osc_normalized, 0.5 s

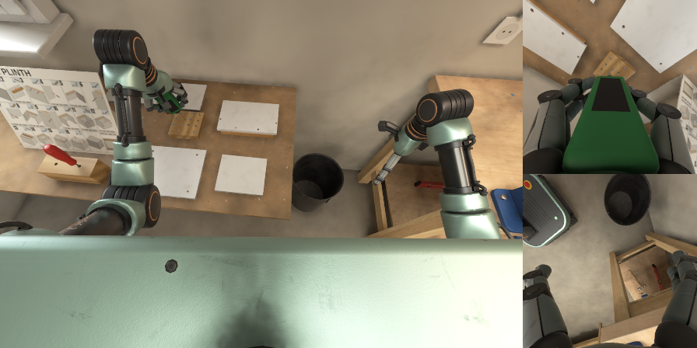R 445 -381 157, 4 -1 -100, 86 -50 4, 126, tips 0 -90 136, 12 89 137, -12 89 137. L 581 276 237, 29 0 -96, -48 87 -15, 35, tips 0 26 145, 12 -26 146, -12 -26 146. Base. Camera 115 0 744, 42 0 -91, 1 -100 0

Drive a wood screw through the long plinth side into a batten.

[0.002, -0.002, -0.002, 0.000, 0.000, 0.000, -1.00, 0.000, 0.000, 0.000, 0.000, 0.000, 0.000, 0.000, 0.000, 0.000, 0.378, -0.042, -0.161, 0.014, 0.373, -0.103, 0.68, 0.000, 0.000, 0.000, 0.000, 0.000, 0.000, 0.000, 0.000, 0.000, 0.000, 0.000, 0.000]
